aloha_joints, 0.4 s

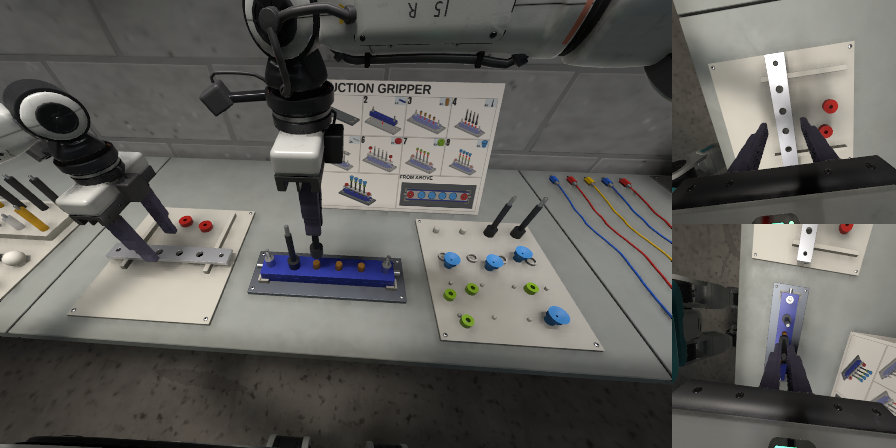R joints 114 2 -99 82 -65 86 -12, 414 56 156, 0 -1 -100, 100 0 0, 10. L joints 84 70 -80 104 89 -95 -57, 436 377 58, 0 0 -100, 100 0 0, 60. Torso joints 335. Base. Head 3 47. Camera 149 5 445, 68 4 -74, 6 -100 0
[1.465, 1.217, -1.391, 1.807, 1.551, -1.655, -0.987, 0.47, 1.997, 0.033, -1.725, 1.439, -1.127, 1.509, -0.210, 0.08, 0.335, 0.000, 0.000, 0.000, 0.059, 0.826]

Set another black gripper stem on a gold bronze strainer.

[1.466, 1.217, -1.391, 1.807, 1.553, -1.657, -0.988, 0.47, 1.992, 0.027, -1.757, 1.453, -1.128, 1.464, -0.205, 0.00, 0.334, 0.000, 0.000, 0.000, 0.059, 0.826]
